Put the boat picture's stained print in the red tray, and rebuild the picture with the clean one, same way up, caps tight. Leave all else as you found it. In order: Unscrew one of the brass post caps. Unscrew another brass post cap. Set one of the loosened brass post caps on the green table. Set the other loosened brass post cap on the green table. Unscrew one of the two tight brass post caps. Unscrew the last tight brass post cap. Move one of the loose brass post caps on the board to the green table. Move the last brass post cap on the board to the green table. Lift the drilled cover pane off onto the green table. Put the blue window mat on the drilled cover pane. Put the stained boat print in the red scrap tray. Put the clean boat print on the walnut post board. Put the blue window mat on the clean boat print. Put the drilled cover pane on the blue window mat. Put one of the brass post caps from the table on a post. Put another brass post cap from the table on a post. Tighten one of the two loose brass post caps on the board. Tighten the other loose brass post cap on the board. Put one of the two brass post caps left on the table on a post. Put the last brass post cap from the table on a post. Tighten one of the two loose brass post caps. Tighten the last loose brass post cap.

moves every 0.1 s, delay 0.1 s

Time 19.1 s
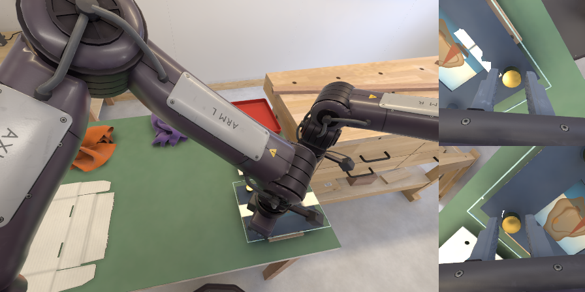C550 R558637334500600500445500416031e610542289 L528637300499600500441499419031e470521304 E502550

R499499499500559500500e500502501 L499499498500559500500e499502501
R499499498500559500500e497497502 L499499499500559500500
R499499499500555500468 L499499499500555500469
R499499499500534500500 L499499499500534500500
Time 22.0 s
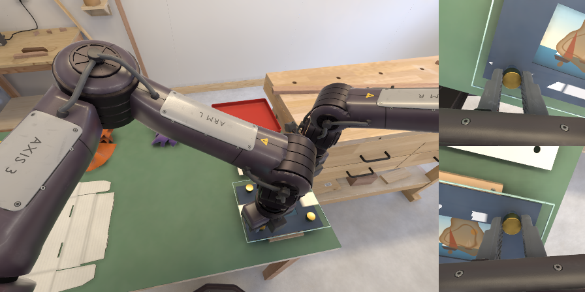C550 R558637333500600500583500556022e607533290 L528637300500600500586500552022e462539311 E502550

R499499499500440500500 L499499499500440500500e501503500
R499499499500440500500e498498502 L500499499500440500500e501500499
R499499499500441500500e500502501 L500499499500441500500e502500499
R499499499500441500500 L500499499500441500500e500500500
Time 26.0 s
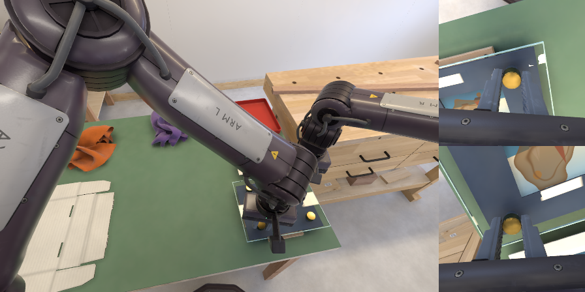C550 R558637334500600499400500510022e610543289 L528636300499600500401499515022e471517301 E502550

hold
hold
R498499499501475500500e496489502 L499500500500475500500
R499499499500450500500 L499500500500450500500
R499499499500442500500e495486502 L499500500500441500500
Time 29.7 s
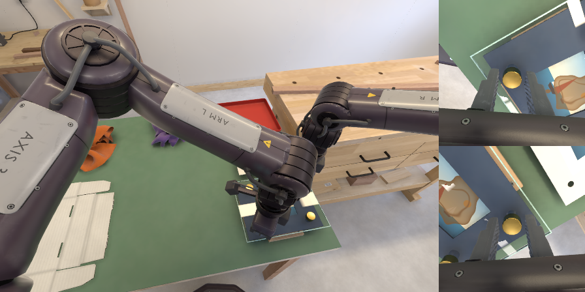C550 R558637334500600500545500589031e608536290 L528636300500600500550501587031e464531309 E502550

R499499499500559500500 L499499499500559499500
R499499499500559499500 L499499499500560499500
R499499499500559500500 L499499499500559500500
R499499499500559500500e500506501 L499499500500559500500e507490493
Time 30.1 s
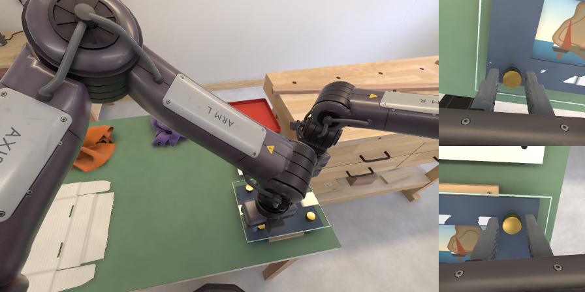C550 R558637334500600500598500521031e610540289 L528636300500600500599500515031e468523305 E502550

R500499499500559500500e498497502 L499499499500559500500e502497498
R499499499500559500500 L499500499500559500500e501499499
R498499499500559500500e499502502 L499500499500559500500e500501500
R499499499500560499500e497498502 L499499499500559500500e499503502
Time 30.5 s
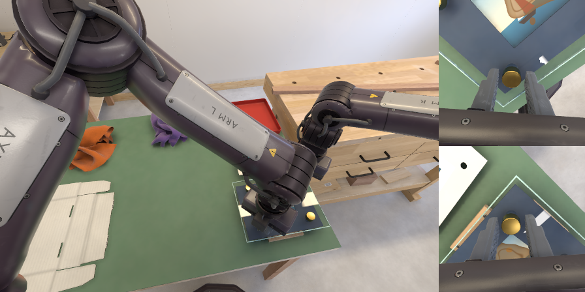C550 R558636334500600500578500437031e610541289 L528637300499600500574500433031e470520303 E502550

R499499499500560499500 L499499499500559500500e498503503
R499499499500559500500e499501501 L499499500500559500500e501499499
R499500499500559500500e499499501 L500499499499560500500e501499499
R499499499500559500500 L499499499499560500500e501500500
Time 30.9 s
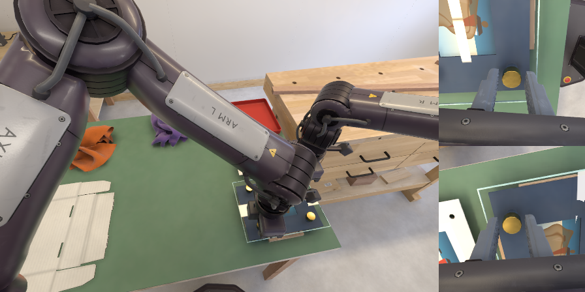C550 R558637334500600500499500400031e610541289 L528636300500600500494500400031e470520303 E502550

R499499499500559500500e500503501 L499500499500559500500e500501501
R500500499500560500500e499499501 L499500499500559500500e500501500
R499499499500560499500 L499499499500559500500e499502501
R498498499500559500500 L499499499500559500500
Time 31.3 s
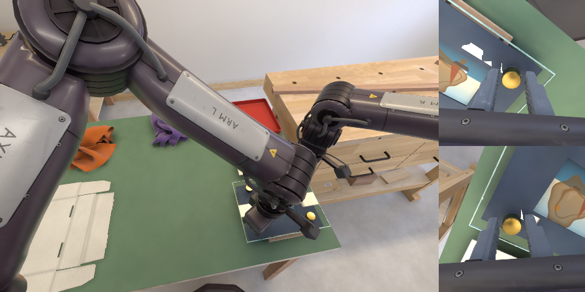C550 R558637334500600499421500439031e610541289 L528637300499600500418499443031e470520303 E502550

R499499499500555500469 L499500499499555500469
R500500498500535500500 L499500499500535500500
L499499499
L499499499500502500500
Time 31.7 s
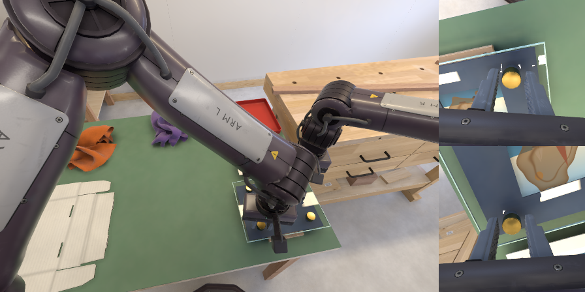C550 R558637334500600499400500508025e611544289 L528637300499600500401499513031e472516301 E502550

hold
hold
hold
hold
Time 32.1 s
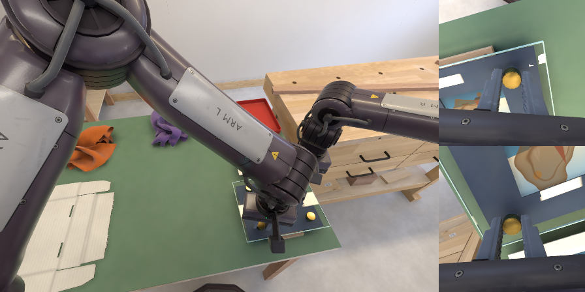C550 R558637333500600499400500509022e611544289 L528636300499600500401499515022e472516300 E502550

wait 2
R499499499500475500500e497493502 L499499499500475500500
R499499499500450500500 L499499499500450500500
R499499499500442500500 L499499499500441500500
R499499499500442500500e497493502 L499499499500441500500
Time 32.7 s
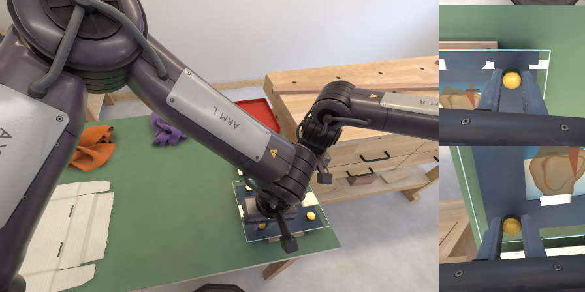C550 R558637333500600499404500473022e610542289 L528636300499600500402499478022e470519303 E502550

R499499499501441500500 L499499499500441500500
R499499499500440500500e496489502 L499499499501441500500
R499499499500441500500 L499499499501441500500
R499499499500441500500 L499499499500441500500
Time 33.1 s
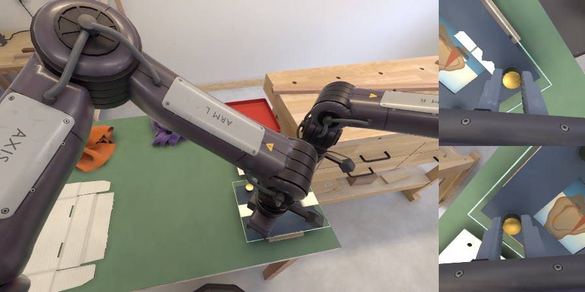C550 R558637333500600500461500408022e609538289 L528636300499600500456499410022e465528308 E502550

R499499499500441500500e494491503 L499499499500441500500
R499499499500441500500 L499499499501441500500
R499499499500441500500 L499499498501441500500
R499499499500440500500 L499499498501441500500e500506501
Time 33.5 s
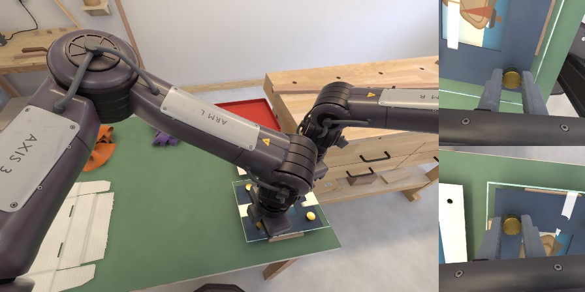C550 R558636334500600500547500412022e607534290 L528636300500600499542500409022e462536311 E502550

R499499499500440500500e498498502 L499499499501440500500e501498499
R499499499500441500500 L499499499501440500500e500499500
R499499499500441500500e500503501 L499499499500441500500e501501500
R499499499500441500500 L499499499500441500500e501502500
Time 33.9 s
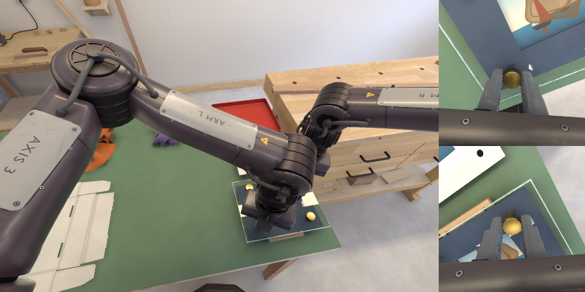C550 R558637334500600500598500482022e606532290 L528636300500600500597500477022e462538311 E502550

R500499499500441500500e500503501 L499499499500441500500e502499499
R500499499500441500500 L499499499500441500500e503501499
R500499499500441500500e500503501 L499499499500441501500e502499499
R500499499500440500500 L499499499500440500500e501504500
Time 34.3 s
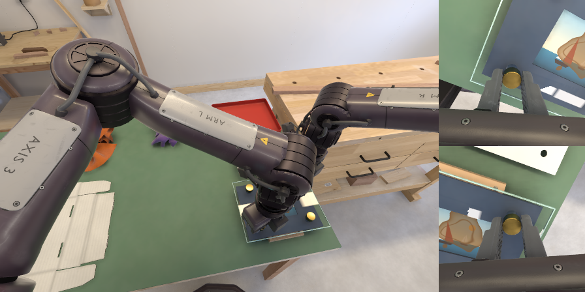C550 R558637334500600500576500565022e607532290 L528636300500600500579500561022e462538311 E502550

R500499499500441500500e498499501 L499499499500441500500e501501500
R499499499500441500500e499503501 L499499499500441500500e500500501
R499499499500440500500 L499499499500441500500e500500500
R499499499500445500510 L499499499500445500510
